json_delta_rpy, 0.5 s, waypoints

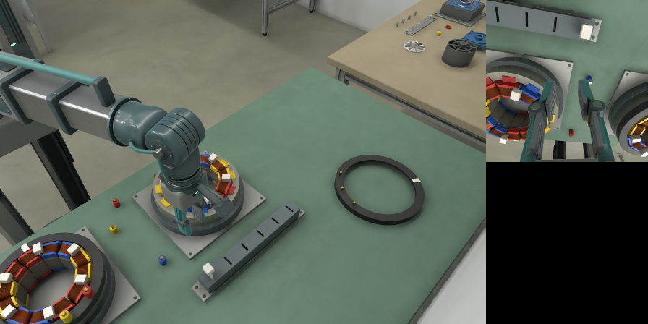R 685 194 152, 0 0 -100, 20 -98 0, 29. Base. Camera 1066 -15 767, -51 47 -73, 69 73 -1

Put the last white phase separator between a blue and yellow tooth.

{"arm": {"position": {"x": 64.7, "y": -18.9, "z": -48.2}, "rotation": {"roll": -0.3, "pitch": -0.4, "yaw": -11.5}}, "base": {"forward": 0.0, "left": 0.2, "turn_left": 0.0}}
